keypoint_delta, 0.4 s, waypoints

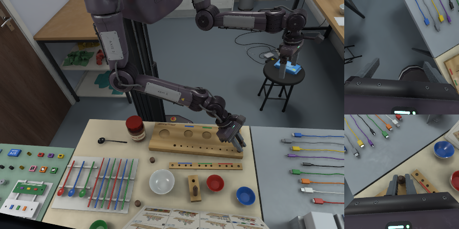R 218 759 437, 50 76 -41, -63 0 -78, 17. L 458 618 732, 12 98 -17, -69 -4 -72, 110. Base. Camera 831, -7 77 63, 100 9 0

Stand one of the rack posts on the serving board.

R500503500490501488511501513 L500500500
